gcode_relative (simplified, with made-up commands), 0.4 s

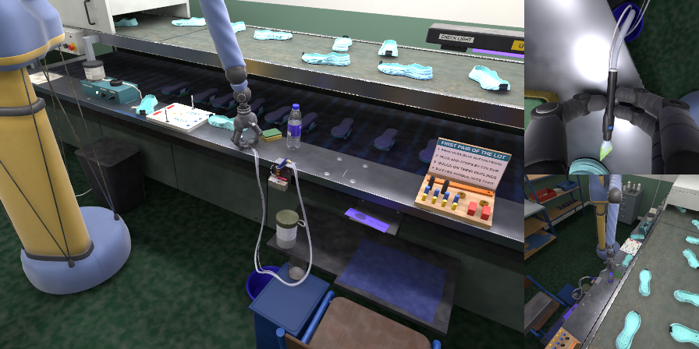R 47 -983 754, 6 -7 -100, -50 86 -9, 9, tips 0 -18 159, 15 14 160, -15 14 160. Base. Camera -1419 -1101 1562, 83 3 -55, 4 -100 1

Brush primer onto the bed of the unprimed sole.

G91 G1 X0.0 Y0.0 Z0.0 A0.0 B0.0 C0.0 S0.0
M100 (thumb) 0.0 13.7 -8.7
M100 (index) 0.0 -11.0 -6.1
M100 (middle) 0.0 -12.6 -6.9
